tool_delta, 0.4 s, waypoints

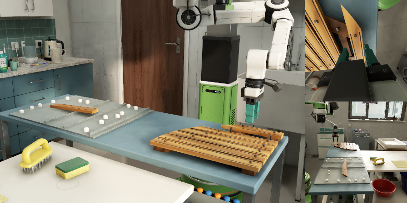R 385 391 1187, 0 100 0, 54 0 84, 51. Base. Camera 470, 0 27 96, 100 0 0

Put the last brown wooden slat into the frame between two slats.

R642468490499499500500 B500500500
